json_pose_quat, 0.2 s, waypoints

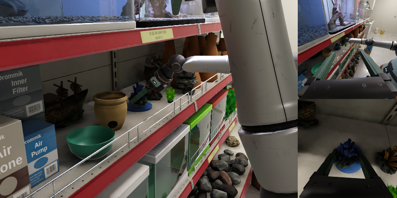R 789 -157 41, 73 6 -68, 9 -100 0, 65. L 394 265 385, 43 -86 -26, -87 -47 12, 80. Camera 218 785 369, 46 -84 -29, -88 -48 0
{"right": {"position": [0.789, -0.157, 0.041], "rotation": [0.016, -0.915, -0.041, -0.400], "gripper": 0.065}, "left": {"position": [0.394, 0.265, 0.385], "rotation": [0.352, 0.701, -0.373, 0.496], "gripper": 0.080}}

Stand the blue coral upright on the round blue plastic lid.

{"right": {"position": [0.790, -0.165, 0.029], "gripper": 0.060}}
